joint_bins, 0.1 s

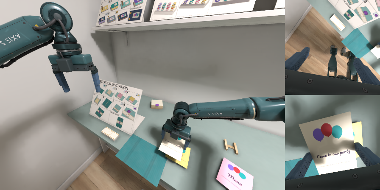R joints 99 39 -115 107 -90 69 98, 432 -163 69, 0 0 -100, -52 -85 0, 105. L joints 113 45 -80 91 -72 115 -127, 445 230 373, 0 0 -100, 0 -100 0, 110. Torso joints 380. Base. Camera 120 0 533, 87 0 -50, 0 -100 0

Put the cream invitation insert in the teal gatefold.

124 115 132 121 130 128 135 238 128 128 128 128 128 128 128 255 128 128 128 128
